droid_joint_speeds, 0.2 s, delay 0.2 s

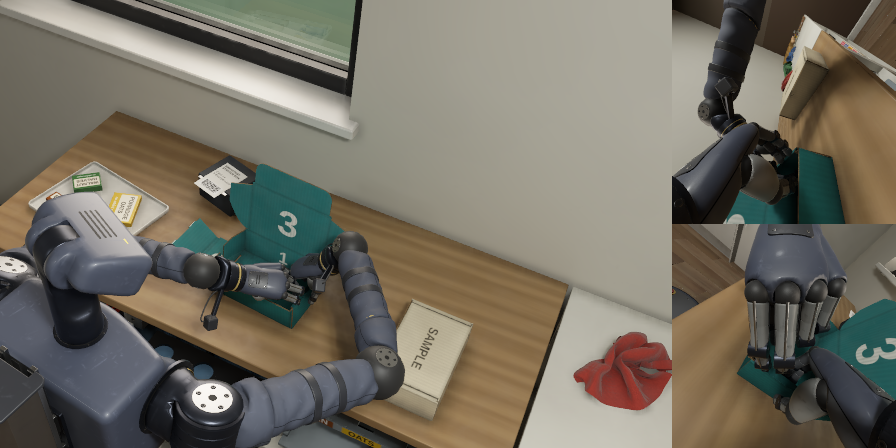R joints 74 31 -79 76 101 -69 -55, 570 -93 816, 3 -9 -100, -6 99 -9, 6, tips 15 36 123, 23 57 124, 6 56 123, -10 44 55, -22 42 51. L joints 57 25 -76 115 17 -55 17, 513 -72 861, 59 -8 -80, -30 90 -31, 27, tips 15 -27 125, 25 -70 126, 6 -67 125, -10 -40 66, -22 -39 59. Torso joints 603. Base. Camera -409 -649 2160, 64 33 -70, 52 -85 8

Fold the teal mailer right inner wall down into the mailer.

[0.03, 0.05, 0.05, 0.10, 0.02, -0.01, 0.07, 1.00, -0.003, -0.007, 0.007, 0.000, 0.000, 0.000, 0.000, 0.000, 0.000, 0.000, 0.000, 0.000, 0.000, 0.000, 0.000, 0.01, -0.02, 0.01, 0.02, -0.01, -0.04, 0.01, 0.88, 0.000, 0.000, 0.000, 0.000, 0.000, 0.000, 0.000, 0.000, 0.000, 0.000, 0.000, 0.000, 0.000, 0.000, 0.000, 0.001, 0.000, 0.000, 0.00]
